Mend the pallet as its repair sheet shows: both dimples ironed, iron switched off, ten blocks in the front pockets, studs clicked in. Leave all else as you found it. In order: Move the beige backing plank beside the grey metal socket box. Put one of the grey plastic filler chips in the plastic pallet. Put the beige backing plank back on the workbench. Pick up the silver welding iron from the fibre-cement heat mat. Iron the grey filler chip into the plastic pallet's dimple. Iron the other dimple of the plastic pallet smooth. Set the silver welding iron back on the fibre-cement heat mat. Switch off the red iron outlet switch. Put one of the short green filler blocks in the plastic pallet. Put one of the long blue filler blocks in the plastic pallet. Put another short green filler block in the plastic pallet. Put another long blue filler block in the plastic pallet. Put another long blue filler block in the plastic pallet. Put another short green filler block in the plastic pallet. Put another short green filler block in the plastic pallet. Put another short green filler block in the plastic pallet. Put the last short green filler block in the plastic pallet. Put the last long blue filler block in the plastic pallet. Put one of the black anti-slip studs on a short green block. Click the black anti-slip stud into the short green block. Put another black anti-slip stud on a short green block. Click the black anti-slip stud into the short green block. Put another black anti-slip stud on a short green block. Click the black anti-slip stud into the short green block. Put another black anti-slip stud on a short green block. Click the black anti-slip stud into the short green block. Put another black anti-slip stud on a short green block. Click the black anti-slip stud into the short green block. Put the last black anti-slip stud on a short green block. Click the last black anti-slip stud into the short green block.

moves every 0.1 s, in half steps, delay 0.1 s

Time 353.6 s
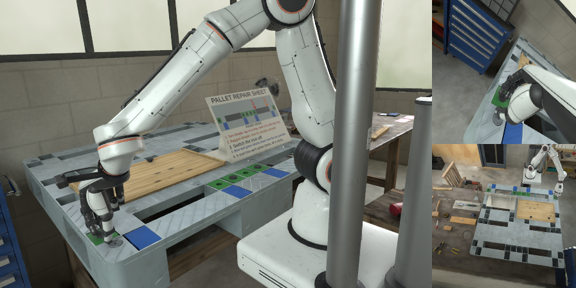C516 R425596408498600502433497574032t521539676i533592677m509591677r486557593l470555584e534472401

R506522500t500497500i501507501m501509502
R504504504t500495500i501510501m501512502l500500501
R502480510i501511502m501513503
R493450524496498496500i501509502m500510502
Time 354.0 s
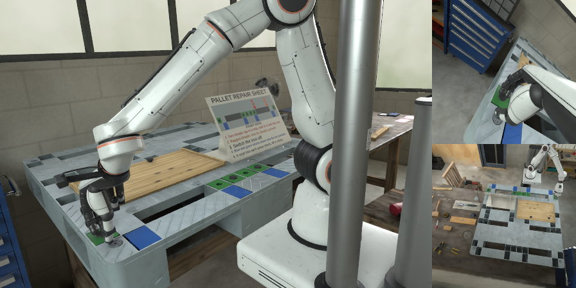C516 R425596408499600501433498574043t521535676i534599678m509599678r486557593l470555584e534472401

R485428538498496498500i500501500m500499500
R474444565500494500500i499496499m500495499
R463472587500494500500m500495499
R455494601500492500500
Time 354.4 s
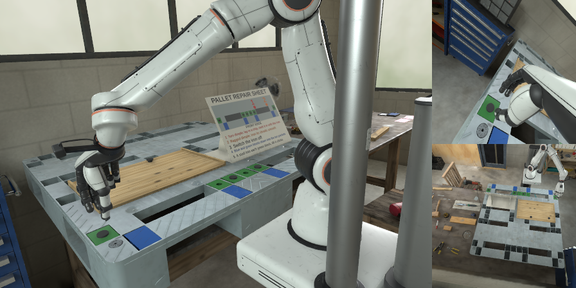C516 R420585418500600500431500572046t521534676i534601678m509601678r486557594l469555585e538471403

R453498601500492500500i500499500
R455498601500492502500
R457498601502494502500
R457498601502494504500
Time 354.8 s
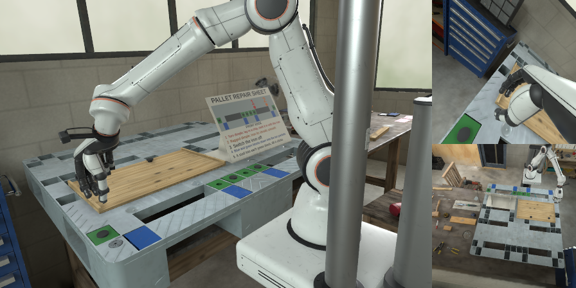C516 R409584443502600499426502567045t521534676i533599678m509600678r486557594l469555585e528474410

R455498601502492504500
R457498599502492502500
R457498599502494502500
R455498601502494504500
